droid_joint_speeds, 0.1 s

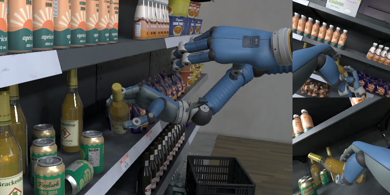R joints 81 14 70 78 -36 49 -1, 895 158 124, 54 79 -30, 76 -31 57, 62, tips 26 27 198, 37 115 200, 7 114 199, -22 113 194. L joints 160 69 23 145 19 43 -29, 609 232 318, 52 -66 -54, -85 -43 -29, 154, tips 26 17 196, 37 -167 199, 7 -168 200, -22 -169 194. Torso joints 438. Camera 492 1281 426, 26 -94 -20, -96 -28 5

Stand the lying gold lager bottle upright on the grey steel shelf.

[-0.36, -0.20, 0.28, -0.26, -0.23, 0.45, 0.25, 0.69, 0.000, 0.000, 0.000, 0.000, 0.000, 0.000, 0.000, 0.000, 0.000, 0.000, 0.000, 0.000, -0.01, 0.00, 0.00, 0.00, 0.00, 0.00, 0.00, 0.00, 0.000, 0.000, 0.000, 0.000, 0.000, 0.000, 0.000, 0.000, 0.000, 0.000, 0.000, 0.000, 0.001]
